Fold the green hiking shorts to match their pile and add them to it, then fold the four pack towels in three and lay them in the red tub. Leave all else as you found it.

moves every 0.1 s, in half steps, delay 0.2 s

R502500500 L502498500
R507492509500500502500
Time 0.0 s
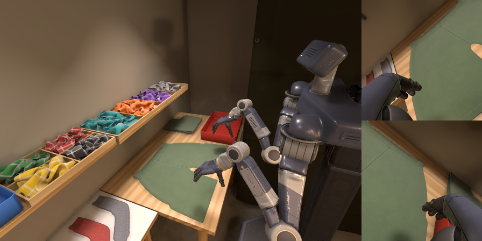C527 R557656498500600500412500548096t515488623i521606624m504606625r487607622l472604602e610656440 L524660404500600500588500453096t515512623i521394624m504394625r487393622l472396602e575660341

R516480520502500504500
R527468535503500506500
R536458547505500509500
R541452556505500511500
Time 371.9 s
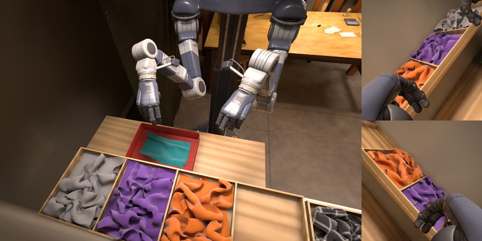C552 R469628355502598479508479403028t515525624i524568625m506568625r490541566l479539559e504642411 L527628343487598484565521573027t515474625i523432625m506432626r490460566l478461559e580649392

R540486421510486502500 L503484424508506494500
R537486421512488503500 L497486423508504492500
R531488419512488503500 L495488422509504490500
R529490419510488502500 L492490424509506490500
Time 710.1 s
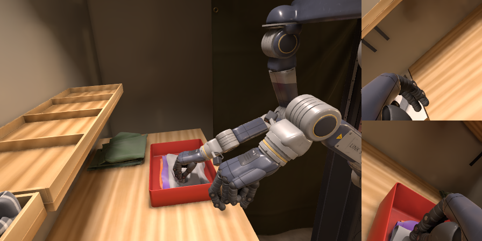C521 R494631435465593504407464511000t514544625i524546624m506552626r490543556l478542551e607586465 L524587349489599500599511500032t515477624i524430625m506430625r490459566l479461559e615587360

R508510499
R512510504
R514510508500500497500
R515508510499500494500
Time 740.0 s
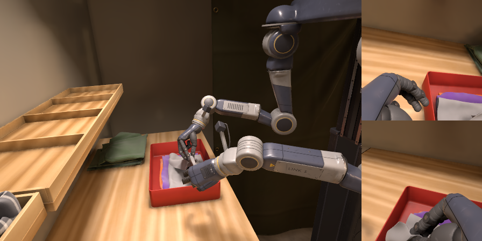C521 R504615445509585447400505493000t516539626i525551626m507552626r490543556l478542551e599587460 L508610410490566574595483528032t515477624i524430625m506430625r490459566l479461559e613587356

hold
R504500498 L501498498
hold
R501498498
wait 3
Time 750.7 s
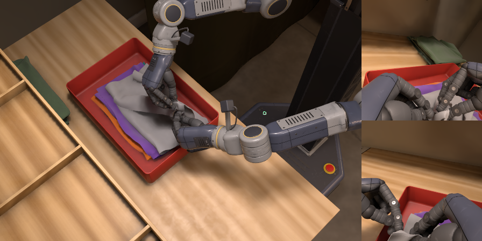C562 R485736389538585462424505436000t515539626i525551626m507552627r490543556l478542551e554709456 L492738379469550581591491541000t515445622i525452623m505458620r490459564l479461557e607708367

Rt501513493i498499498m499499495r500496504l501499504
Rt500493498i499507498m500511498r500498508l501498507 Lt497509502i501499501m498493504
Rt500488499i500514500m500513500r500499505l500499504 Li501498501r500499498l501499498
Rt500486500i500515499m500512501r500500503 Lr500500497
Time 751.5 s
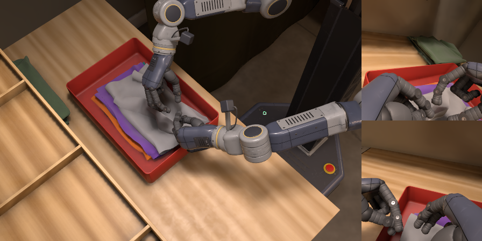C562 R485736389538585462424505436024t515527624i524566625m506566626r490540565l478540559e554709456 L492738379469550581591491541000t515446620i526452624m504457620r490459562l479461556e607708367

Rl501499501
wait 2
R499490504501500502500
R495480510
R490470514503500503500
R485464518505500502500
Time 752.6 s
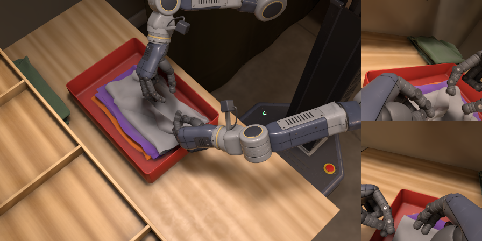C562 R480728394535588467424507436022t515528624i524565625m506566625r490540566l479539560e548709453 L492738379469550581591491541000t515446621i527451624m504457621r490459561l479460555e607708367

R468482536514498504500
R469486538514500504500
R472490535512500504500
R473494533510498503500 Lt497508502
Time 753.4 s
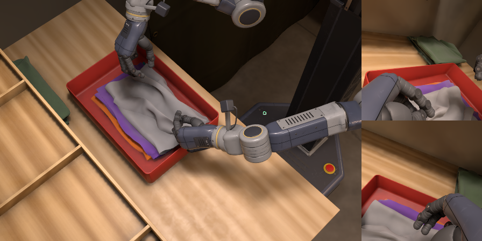C562 R467723409530594484424513436022t515528624i524565625m506566625r490540566l479539560e536708448 L492738379469550581591491541000t515446620i527451624m504457621r490459561l479460555e607708367

hold
hold
L502496482498504501500t496509504i501498501m499493504
L501492461496506499500t496516504i501491501m499487504r500500502l500500502
L502490444495508498500t496525504i501484501m499479504r500500503
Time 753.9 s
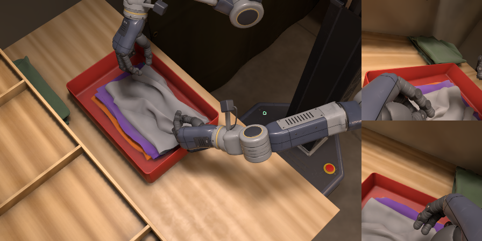C562 R466723410530594484424514436022t515528624i524565625m506566625r490540566l479539560e535708448 L492738379469550581591491540000t515446620i527451624m504457621r490459561l479460555e607708367

L502490434495510498500t496527504i501484501r500499503l500500503
L502490432493510498500t498518502i500489501m501486502r500500502
L502490432493510498500i499495500r500500502e470486457
L503492442495510498500t501501500i498499500m501498500r500501501l500501501
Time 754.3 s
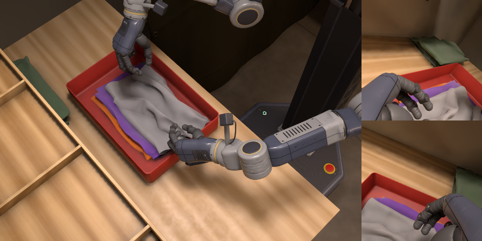C562 R466723410530594484424514436022t515528624i524565625m506566625r490540566l479539560e535708448 L492736365475554580593492535019t512470625i528436625m503437625r490458564l478460558e601706361

L502494457496508499500t502500500i498500500m501500500r500501501
L501496478r500501501
Li499500500m501500500l501500501
L503498501m501500500
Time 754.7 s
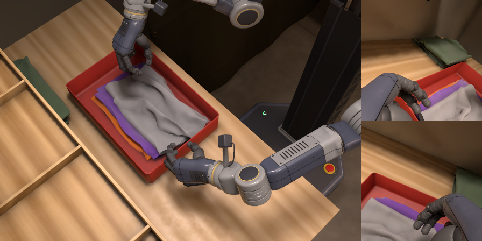C562 R466723410530594484424514436022t515528624i524565625m506566625r490540566l479539560e535708448 L492735354480557580595492529025t513473625i526433625m505433625r490459565l478461559e597704355

hold
R504500499503500501500t500495500i500505500m500504500 Li499500500
R513504487503500503500m500505500 Lt501499499i499501500m501500500
R523508475506500504500
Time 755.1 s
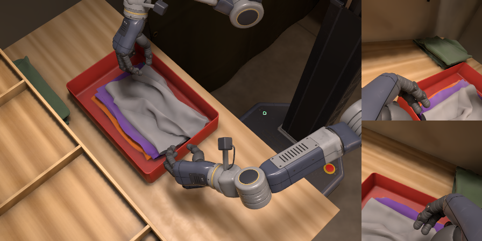C562 R466723410530594485424514437022t515528624i524565625m506566625r490540566l479539560e535708448 L492735354480557580595492529025t514473625i525433625m506433625r490460566l479461560e597704355

R533516461509500507500
R541524452510500511500
R543534447513500513500
R545544446513500514500
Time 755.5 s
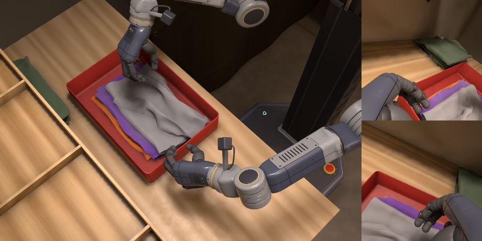C562 R471726404526596490423514437032t515523624i524570625m506571625r490540566l479539560e542709450 L492735354480557580595492529023t515472624i524434625m507433625r490460566l479461560e597704355

R544552449513500514500
R539556453513500514500
R534562459510500511500
R529568467508500510500
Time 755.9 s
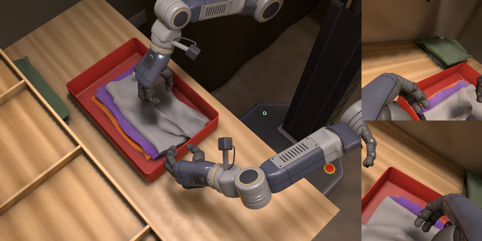C562 R480737392515599501422513439032t515523624i524570625m506571625r490540566l479539560e549709455 L492735354480557580595492529023t515472624i524434625m507433625r490460566l479461560e597704355

R520570478505500507500
R511564490502498506500
R505552496
R503540501500500500500
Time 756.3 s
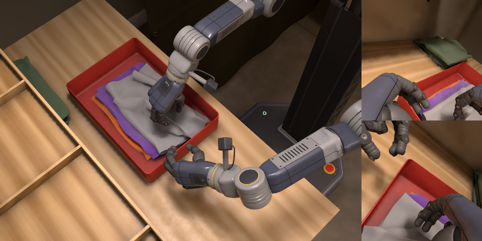C562 R485752386509599506422511439032t515523624i524570625m506571625r490540566l479539560e551709458 L492735354480557580595492529023t515472624i524434625m507433625r490460566l479461560e597704355

R503520501
hold
hold
R501498502
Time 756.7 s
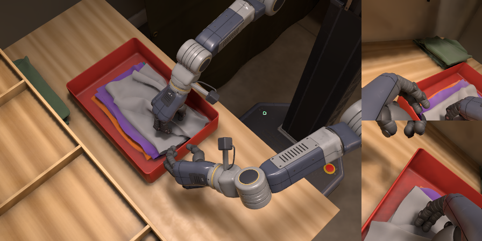C562 R485759386509599507422511439032t515523624i524570625m506571625r490540566l479539560e552709459 L492735354480557580595492529023t515472624i524434625m507433625r490460566l479461560e597704355

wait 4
R501498502
hold
hold
R500500500
Rt500505500i500495500m500495500
R503498501499500503500
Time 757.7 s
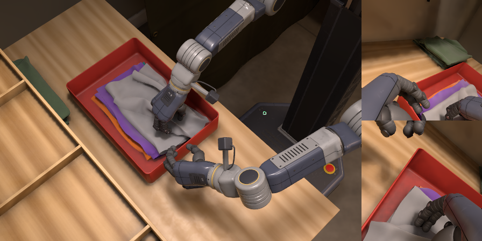C562 R485759386508599507422511439032t515523624i524570625m506571625r490540566l479539560e552709459 L492735354480557580595492529023t515472624i524434625m507433625r490460566l479461560e597704355

Ri500495500m500495500
R503498501497500503500t500504500i500495500m500495500
R503498501i500495500m500495500
R503498503499500503500t500503500i500495500m500495500
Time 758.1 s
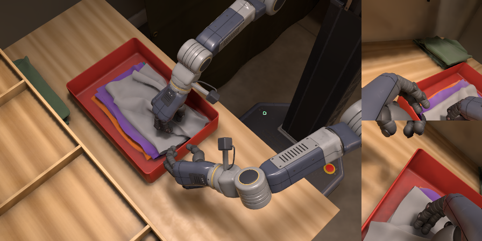C562 R485759386507600506422509438022t515528624i524565625m506565625r490540566l479539560e552709459 L492735354480557580595492529023t515472624i524434625m507433625r490460566l479461560e597704355

R503498503499500503500t500503500i500495500m500494500
R503500501497500503500t500504500i500495500m500494500
Rt500504500i500494500m500494500
R501498502t500504500i500494500m500494500
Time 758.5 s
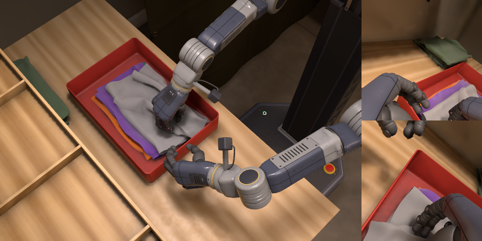C562 R485759386505600504422507438011t515532624i524559626m506558626r490540566l479539560e554708460 L492735354480557580595492529023t515472624i524434625m507433625r490460566l479461560e597704355

Rt500504500i500494499m500494499
Rt500504500i500494499m500494499
Rt500504500i500495499m500495500
Rt500506500
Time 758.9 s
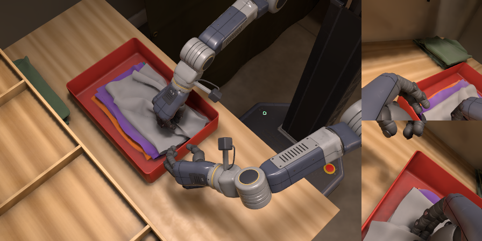C562 R485759386505600503421506438000t515536624i524552625m506551626r490540566l479539560e554708461 L492735354480557580595492529023t515472624i524434625m507433625r490460566l479461560e597704355

Rt500507499
Rt501505499i499499500m500496498
Rt503521492i496491496m498488493r500500498l500501499
Rt505536482i494484492m497481488r500500497l500500497
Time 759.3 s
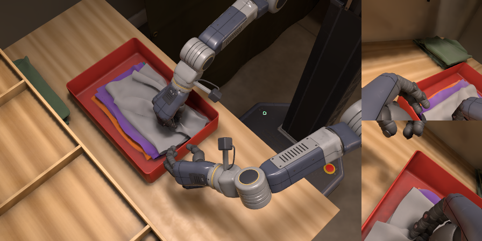C562 R485759386505600503421506438000t514537626i525549625m507550627r490540566l479539560e554708461 L492735354480557580595492529023t515472624i524434625m507433625r490460566l479461560e597704355

Rt508545473i492478489m498476484r500500497
Rt509544473r500500497l501500497
Rr500500497
Rt508545473r500500497l501501498
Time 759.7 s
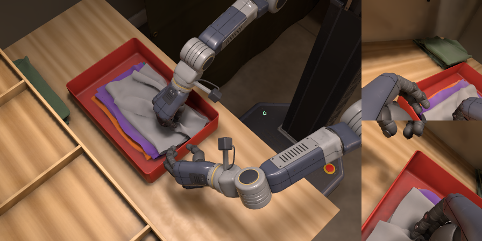C562 R485759386505600503422506438000t514539625i524548625m506549626r490540563l479539557e554708461 L492735354480557580595492529023t515472624i524434625m507433625r490460566l479461560e597704355

Ri492479489r500500497l500500498
Rl500500498
Rr500501497l500500498
Rl500501498
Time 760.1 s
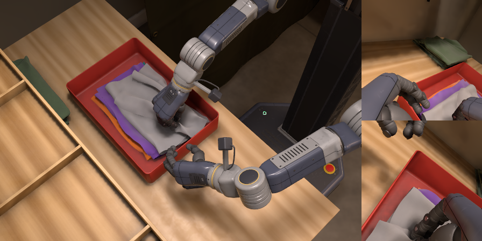C562 R485759386505600503422506438000t514539625i524547625m506549626r490540560l479539554e554708461 L492735354480557580595492529023t515472624i524434625m507433625r490460566l479461560e597704355

hold
Rr500501499l500501499
Rl500501499
Rr499501499
Rr499501499l500501499
hold
Rr500502499
hold
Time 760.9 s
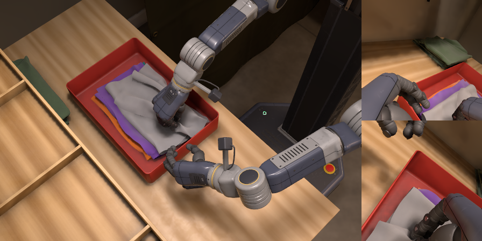C562 R485759386505600503422506438000t514539625i524547625m506549626r490542556l478542551e554708461 L492735354480557580595492529023t515472624i524434625m507433625r490460566l479461560e597704355

R501494502497500499500 L504498501499498498500
R500490500496500495500 L507498502
R498484501495500491500 L508498504502496499500
R498480501494500489500 L508498504502494499500
R499478503494500487500 L510496503502494499500
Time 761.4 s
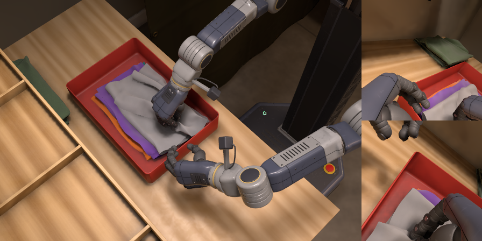C562 R485757386508600501422507438000t514539625i524547625m506549626r490543556l478542551e553709460 L493735354479557580595491531023t515472624i524434625m507433625r490460566l479461560e598704356

R497476503494500487500 L511496502502494499500
R496476501491500486500 L510496503502494499500
R497478499491500486500 L510496505502494499500
R496478501493502486500 L512498504502494499500
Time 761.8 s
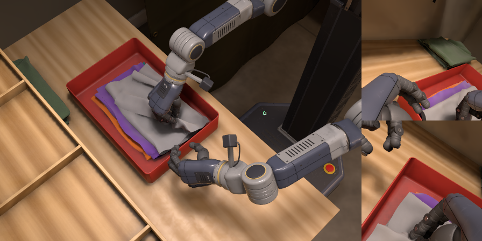C562 R485752386518598495423511438000t514539625i524547625m506549627r490543556l478542551e552709458 L495734354476556579593490535023t515472624i524434625m507433625r490460566l479461560e601706358

R496478501493502486500 L510496505503494501500
R496480499493502486500 L510498505502494499500
R496480501493502486500 L512496504502494499500
R496480501493502486500 L512496504502494499500
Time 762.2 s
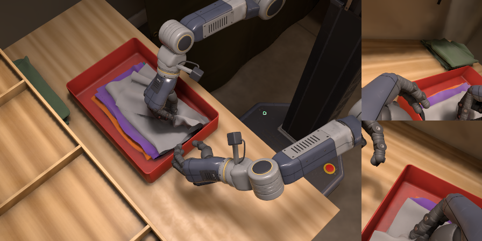C562 R484747386529595490423516438000t514539625i524547625m506549627r490543556l478542551e549709455 L496734355472555579591489540023t515472624i524434625m507433625r490460566l479461560e604707361

R498480501491502486500 L510496503502494499500
R496480499491504486500 L510498503502494499500
R496482499493504486500 L512498504502494499500
R496482501493502486500 L512496504502494499500
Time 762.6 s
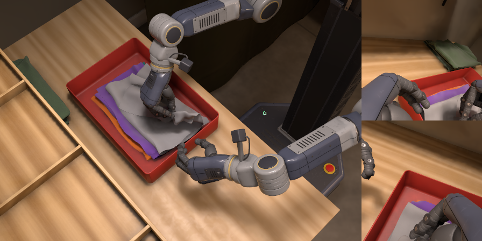C562 R483743385539591483424521438000t514539625i524547625m506549627r490543556l478542551e546709452 L498733356469554578589488544023t515472624i524434625m507433625r490460566l479461560e607708363

R496482501493502486500 L510496503502494499500
R496484499494502487500 L510496503500494500500
R496484499494502489500 L510498503502496499500
R498488501495502491500 L508498504502496499500
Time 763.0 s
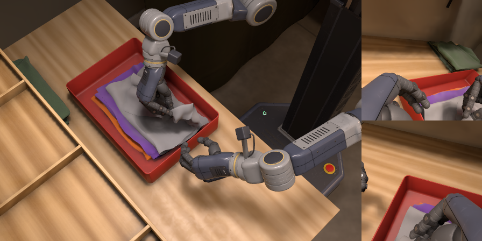C562 R482739385548585478425526438000t514539625i524547625m506549627r490543556l478542551e542709450 L500732356465553577587487548023t515472624i524434625m507433625r490460566l479461560e609708366

R500492500495500493500 L507498502
R500494500
R501498502499500498500 L503498501
hold
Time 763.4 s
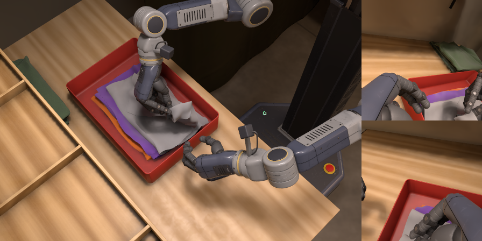C562 R482737385552582475427527438000t514539625i524547625m506549627r490543556l478542551e540709449 L501732356464553577586486549023t515472624i524434625m507433625r490460566l479461560e611709367

hold
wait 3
R504498499
hold
R503500501
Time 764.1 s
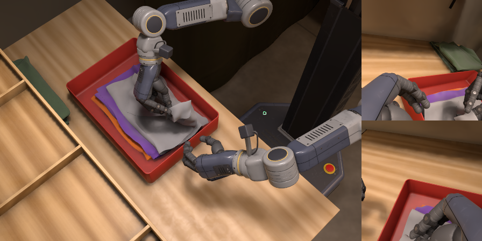C562 R482737385552581475427528438000t514539625i524547625m506549627r490543556l478542551e540709449 L501732357464553577586486549023t515472624i524434625m507433625r490460566l479461560e611709367

hold
hold
hold
L502500506498500505500t501498500i499502500m500501500
L503500509495500510500t501489497i499506498m499506498r500500498l500500498
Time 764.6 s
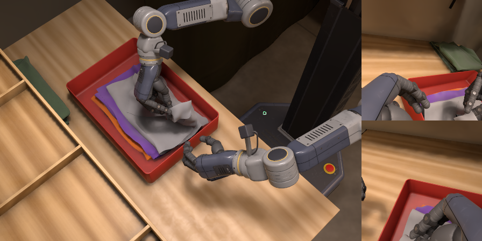C562 R482737385552581475427528438000t514539625i524547625m506549627r490543556l478542551e540709449 L501732357464553577586486549023t515472624i524434625m507433625r490460566l479461560e611709367

L503502516494502513500t501497499i500502499m500502499r500500499l500501500
L502502518493504517500t501489497i499506498m500506498r500500498l500500498
L503504522490504520500t500502501i500499501m500500501r500500501l500500501
L503504522489502523500t500494499i500503500m500503500r500500499l500499499
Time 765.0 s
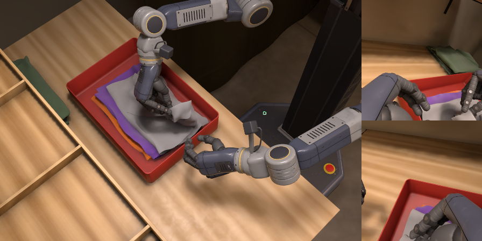C562 R482737385552581475427528438000t514539625i524547625m506549627r490543556l478542551e540709449 L501733359460552575588497548012t516465622i523438624m506437624r490460565l479461559e613709370

L504502524491504522500t499508503i501496502m500497502r500500502l500500501
L506504523490504520500m500497501r500500501
L503504522488504521500
L504504524491504522500i500499500
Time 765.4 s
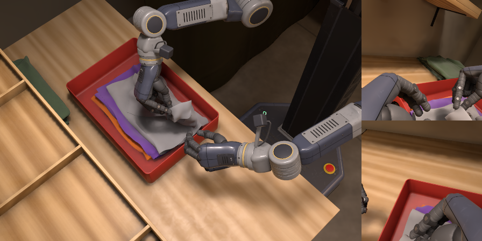C562 R482737385552581475427528438000t514539625i524547625m506549627r490543556l478542551e540709449 L501734364454552572588515545016t515468624i524437626m506437625r490460566l479461559e617709374

L503504522491504522500t500501500
L503504522489504523500
L504504524489504523500
L504504524491504522500
